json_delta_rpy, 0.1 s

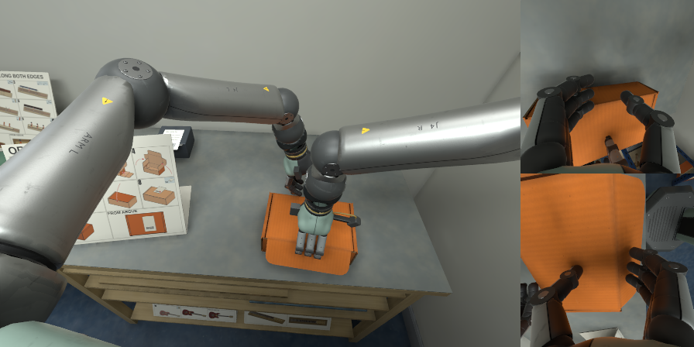R 484 -26 92, 5 0 -100, -100 -4 -5, 66, tips 0 -47 145, 23 40 147, 0 37 146, -23 36 147. L 649 -6 100, 10 -33 -94, 0 -94 33, 39, tips 0 29 145, 23 -28 147, 0 -28 147, -23 -27 146. Base. Camera 134 19 686, 66 16 -73, 24 -97 0

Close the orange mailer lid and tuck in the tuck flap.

{"right": {"position": {"x": -0.5, "y": 0.0, "z": -0.2}, "grip": 0.55, "ring": {"ring_x": 0.0, "ring_y": 1.6, "ring_z": 0.0}}, "left": {"grip": 0.32}}
